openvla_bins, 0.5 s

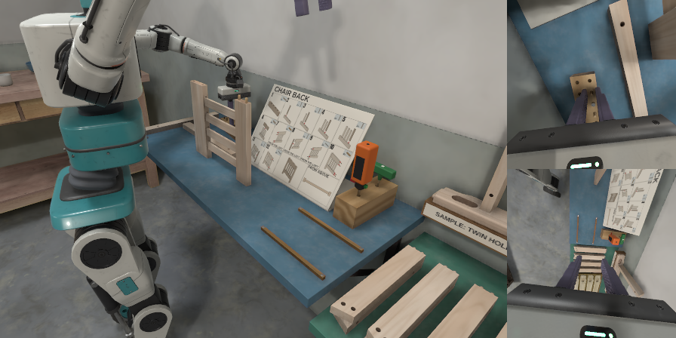R 109 -296 580, 20 88 42, 80 -40 45, 48. L -80 -192 1378, -1 87 49, -89 21 -40, 20. Base. Camera 563, 1 -87 -49

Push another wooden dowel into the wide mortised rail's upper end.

128 128 128 128 128 128 95 128 128 128 128 128 128 0 128 128 128
